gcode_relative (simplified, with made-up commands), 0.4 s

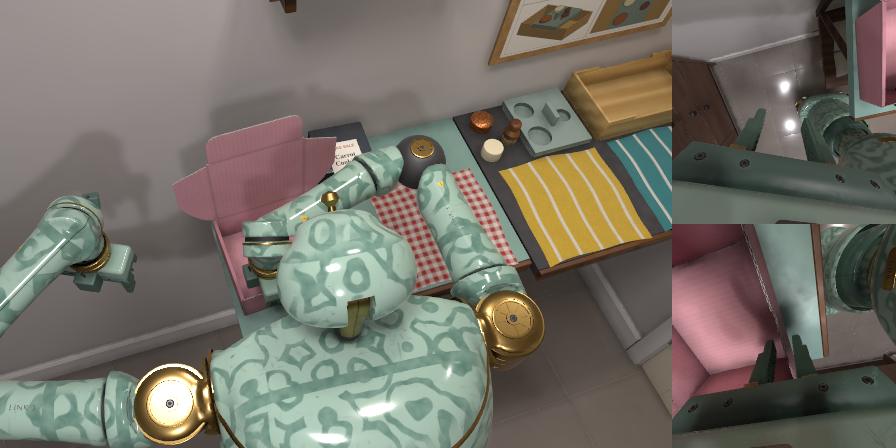R 339 70 58, 1 0 -100, -100 -9 -1, 24. L 365 333 167, 9 -3 -100, -36 -93 0, 50. Base. Camera -161 131 1145, 49 -17 -86, -24 -97 5

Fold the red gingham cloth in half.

T1 G91 G1 X0.6 Y-0.6 Z29.0
